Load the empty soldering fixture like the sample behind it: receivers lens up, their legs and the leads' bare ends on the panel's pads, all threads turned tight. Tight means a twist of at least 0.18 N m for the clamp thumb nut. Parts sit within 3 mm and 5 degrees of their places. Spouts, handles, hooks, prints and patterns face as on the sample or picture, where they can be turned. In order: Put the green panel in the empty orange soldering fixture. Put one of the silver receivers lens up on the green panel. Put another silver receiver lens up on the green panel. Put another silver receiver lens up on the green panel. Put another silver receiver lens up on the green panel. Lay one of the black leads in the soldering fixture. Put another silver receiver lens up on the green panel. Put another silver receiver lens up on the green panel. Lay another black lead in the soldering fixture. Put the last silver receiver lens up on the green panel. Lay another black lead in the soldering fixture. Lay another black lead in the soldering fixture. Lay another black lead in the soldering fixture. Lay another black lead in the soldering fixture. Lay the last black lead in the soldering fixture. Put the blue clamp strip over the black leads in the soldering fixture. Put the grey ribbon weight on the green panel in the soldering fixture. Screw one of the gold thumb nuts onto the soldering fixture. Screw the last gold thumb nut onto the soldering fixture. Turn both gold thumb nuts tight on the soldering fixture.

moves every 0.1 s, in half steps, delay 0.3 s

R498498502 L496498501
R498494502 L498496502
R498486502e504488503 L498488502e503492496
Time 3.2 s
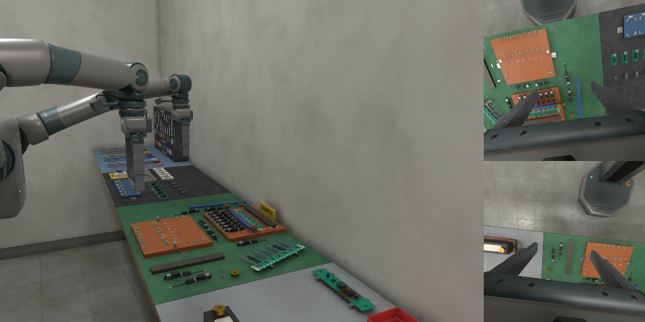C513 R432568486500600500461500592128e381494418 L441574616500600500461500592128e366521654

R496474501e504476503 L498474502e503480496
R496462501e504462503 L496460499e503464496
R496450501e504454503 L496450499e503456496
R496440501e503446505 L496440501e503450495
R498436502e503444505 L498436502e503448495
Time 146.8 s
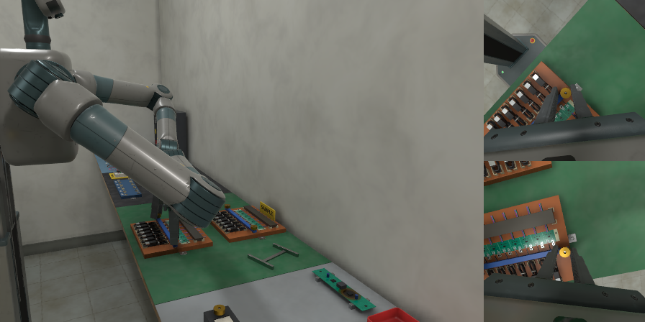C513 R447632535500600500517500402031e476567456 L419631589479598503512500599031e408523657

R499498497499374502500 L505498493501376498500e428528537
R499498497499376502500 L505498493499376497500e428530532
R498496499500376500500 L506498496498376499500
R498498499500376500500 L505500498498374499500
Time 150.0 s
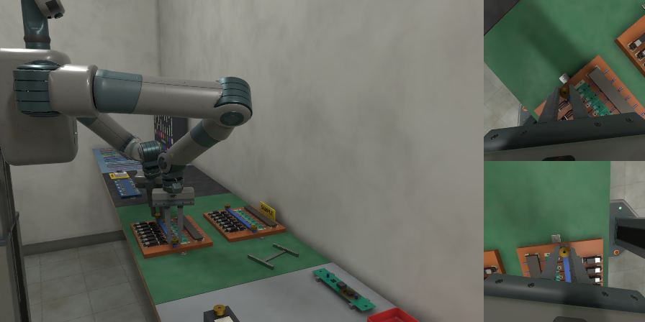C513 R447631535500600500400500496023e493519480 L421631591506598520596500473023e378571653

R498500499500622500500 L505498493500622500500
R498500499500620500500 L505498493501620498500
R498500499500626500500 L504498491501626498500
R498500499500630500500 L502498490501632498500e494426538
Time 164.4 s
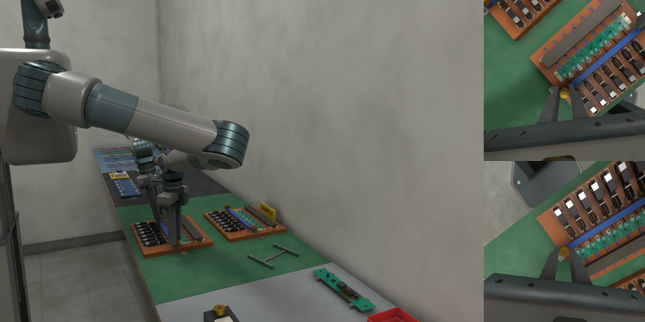C513 R447632535500600499536500593025e490538467 L422632590520598495477500403023e374552667

R497500501502596501500 L494498493498626499500
R497500501502596501500 L494498493500626500500e555438497
R497500501502594501500 L493498495500626500500e564442488
R497500501502594501500 L493498497500626500500e575444477
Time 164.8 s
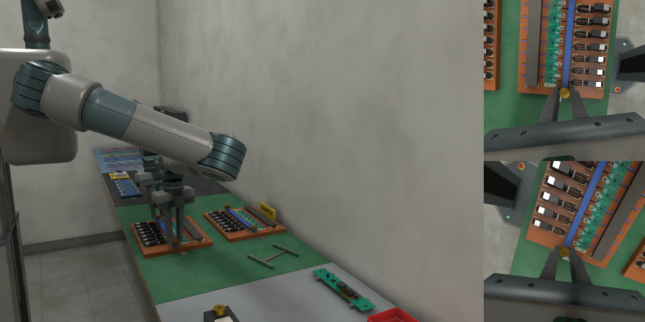C513 R447632535500600499582500557025e488545464 L422632589511598482415500447023e377539671

R497500501502596501500 L493498497500628500500e577450472
R497500501501600498500 L492498499500630500500e583454463
R497500501501602498500 L491498501500634500500e582458459
R499500502501606498500 L492498503500638500500e583464452
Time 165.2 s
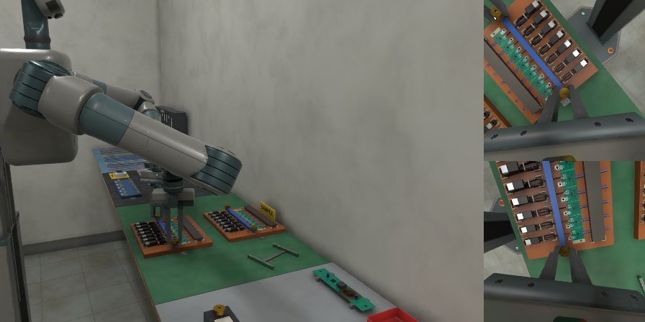C513 R447632535499600499600500494025e484553460 L421632589493598480405500530023e390527668

R499500502503608499500 L492498503500642500500e574478451
R499500502503610499500 L493498506500644500500e562492455
R498500499500610500500 L495498507500644500500e550506459
R496500499500602500500 L497498507500640500500
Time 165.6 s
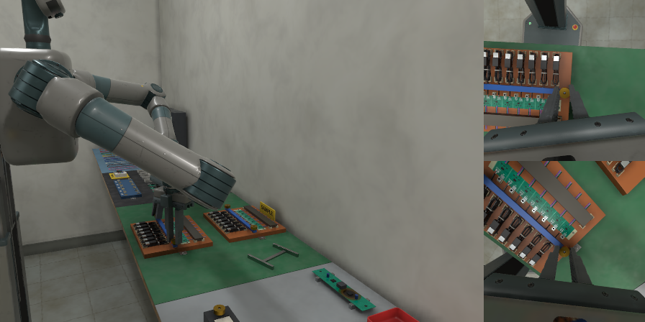C513 R447632535500600499582500443025e481559458 L420632589482598490449500586023e401521663

R496500499500590500500e477534493 L500498506500630500500e534510468
R498500499500568500500 L500498506500602500500e521510480
R497500501500548500500 L499498504500572500500
R497500501500528500500 L499498502500538500500
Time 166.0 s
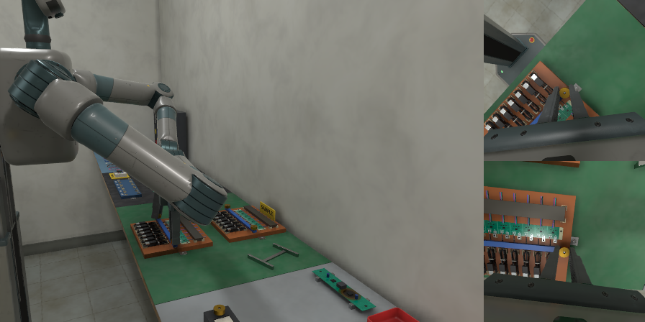C513 R447632535500600500532500405023e476567455 L420632590481598507533500594023e411520655

L497498501502514501510
L496498500500488500508
L496498499500466500500
L497498497500430500500
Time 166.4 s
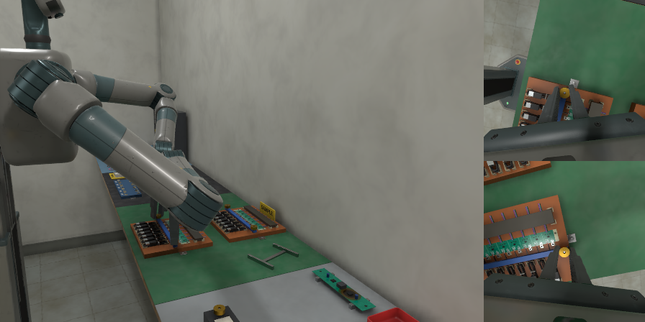C513 R447632535500600500506500400024e474571455 L420632591485598514568500573033e414521652

L497498492500398500500
L497498492500374500500
L495500490500364500500e436530544
L498500493500364500500e428526547
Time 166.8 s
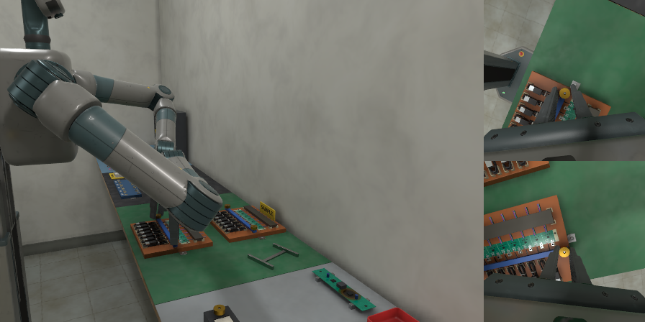C513 R447632535500600500505500400024e474571455 L420631591481598508538500593031e410524655

L501500492498372499500
L500498494498398499500
L500498496500428500500
L501498498500460500500
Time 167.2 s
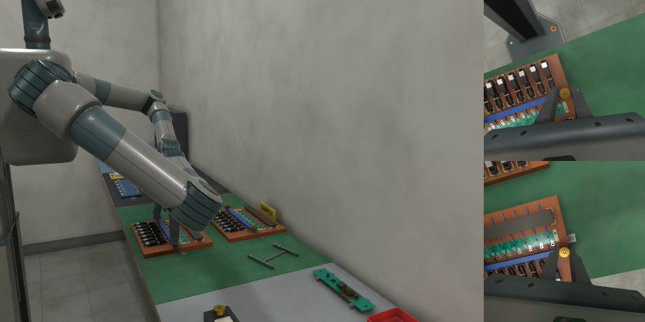C513 R447632535500600500505500400024e474571455 L419632589480598493467500594031e401528661

hold
hold
hold
R498500499500504500500 L496500499500518500469
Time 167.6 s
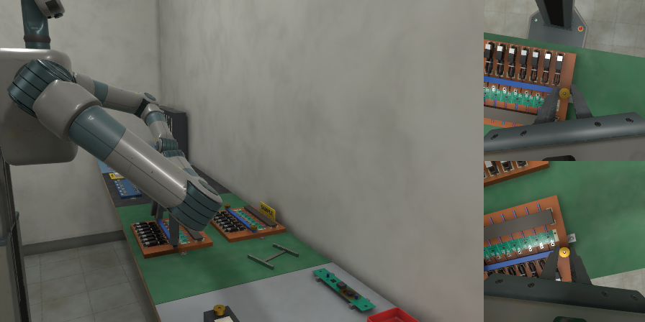C513 R447632535500600500505500400024e474571455 L420632589485598486431500572031e392531666

R498500499500508500500 L496500500500538500500e526488489
R498500499500518500500 L497498503500572500500
R498500499500526500500 L496498505500602500500
R498500499502530501500 L496498505500622500500e570474458
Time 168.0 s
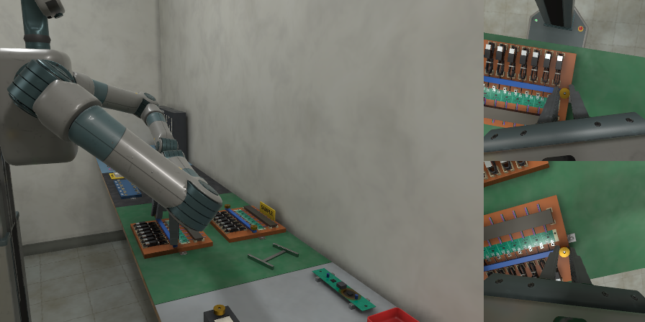C513 R447632535500600500504500400024e474571455 L420632589484598486435500576023e392531666

R498498499502530501500 L498498506500624500500
R498498499501526498500 L498498506500602500500
R500498500501518498500 L499498504500574500500
R497498501500510500500 L499498502500542500500
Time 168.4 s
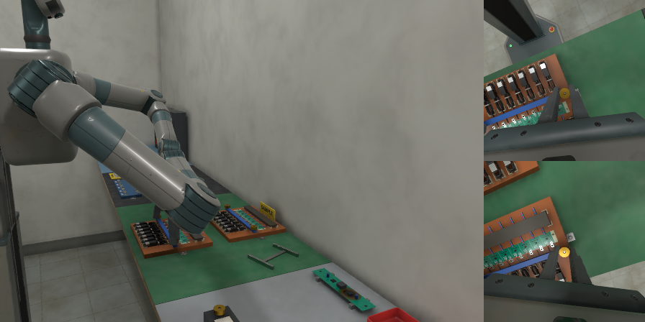C513 R447632535499600500491500400025e472572454 L419632590479598498490500600023e401528661

R497498501500506500500
hold
hold
hold
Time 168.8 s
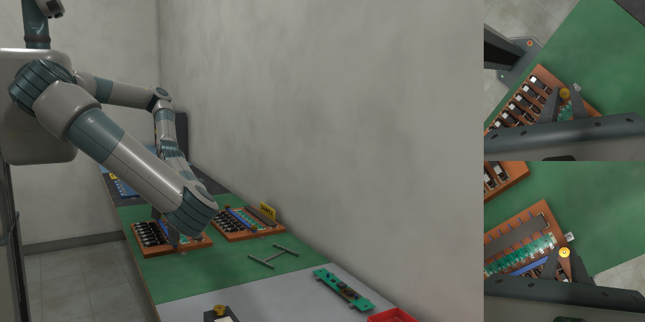C513 R447632535500600500481500402025e471574454 L419632590480598507531500595023e408525656

R498498499500502500523 L498498499500504500525
hold
R498500499
hold
R498494499 L498494499
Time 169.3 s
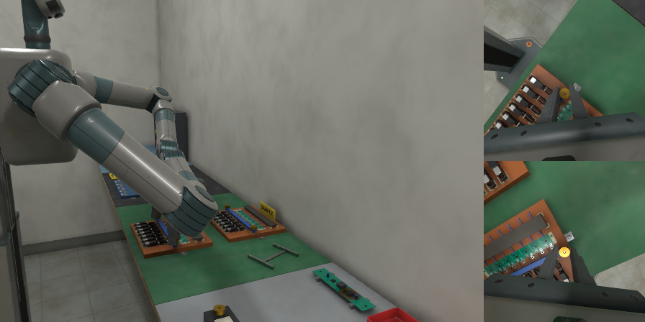C513 R447632535500600500480500402046e471574454 L419632590480598507532500595032e409525656

R498482499 L498484499
R500462496 L497464503
R501440487e534454500 L491438507e492454516
R504420474e549428489 L482420519e479438526
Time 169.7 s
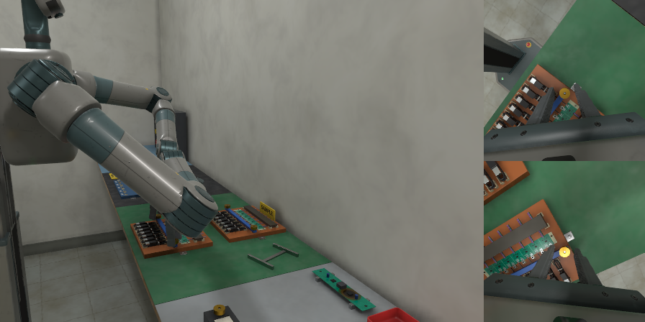C513 R447632535500600500480500402048e471574454 L419631590480598507533500594048e409525656

R508410456e559404474 L471412532
R509420443e547414456 L462422543500500500500
R510440435e527436442 L457440546
R507464443e511462444 L462462543
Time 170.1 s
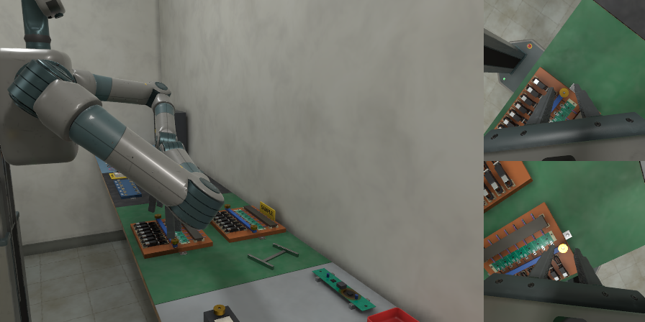C513 R447623533500600500480500402048e476567454 L418622592480598507533500594048e407518659

R506482457 L471482532
R504494474 L482494519
hold
hold
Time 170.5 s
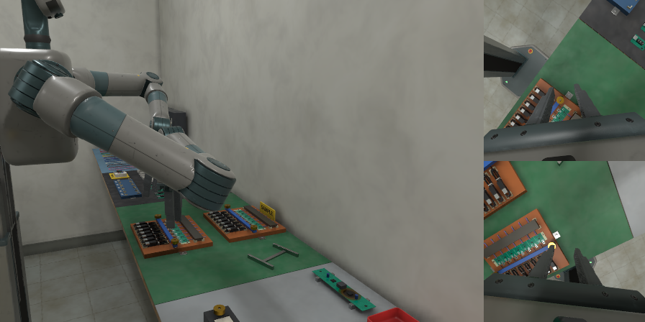C513 R449611523500600501480501402048e482555445 L412611600480598507533500594048e397509666

hold
hold
hold
hold
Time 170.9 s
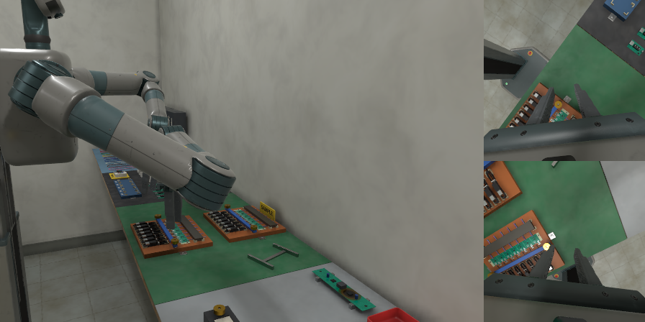C513 R450611520500600500480500402048e481554442 L410610602480598507533500594048e393508668

hold
hold
hold
hold
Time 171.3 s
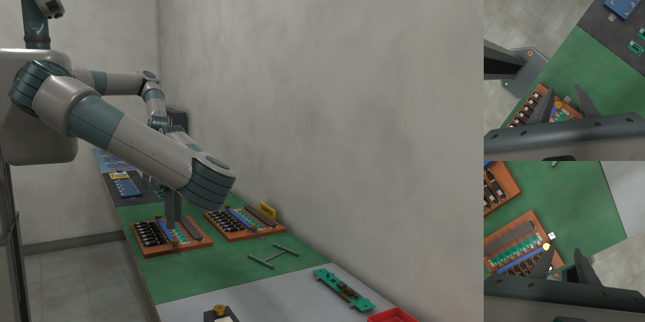C513 R450611520500600500480500402048e482554442 L410610602480598507533500594048e394508668

hold
hold
hold
hold
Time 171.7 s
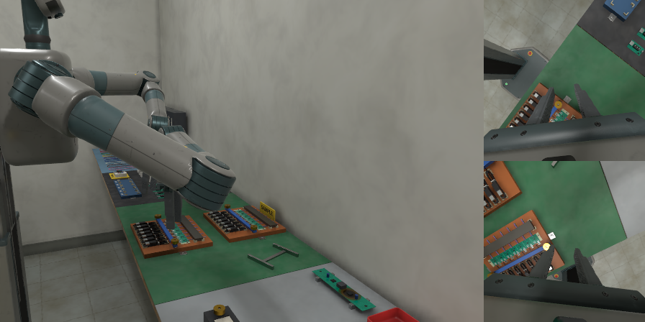C513 R450611520500600500480500402048e481554442 L410610602480598507533500594048e394508668

done
